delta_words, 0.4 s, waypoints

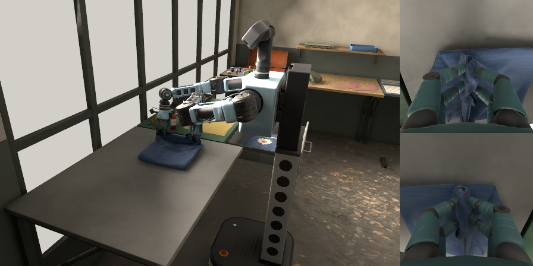R -192 707 1593, -7 98 -18, 36 20 91, 3, tips 19 -12 128, 19 7 127, -19 9 128, -19 -9 129. L -10 708 1526, -6 98 -19, -32 -20 -93, 1, tips 18 11 128, 19 -7 127, -19 -8 128, -19 11 129. Base. Camera 1512, 1 40 91, 100 -3 0

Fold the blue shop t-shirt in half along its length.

R right 1 down 16 away 5 tipnear 2 tipleft 1 close 3t500523487i500470479m500468477r500534475 L right 1 down 16 away 5 tipnear 2 tipleft 1 close 1t500479488i500529478m500532477r500464474 B500500500
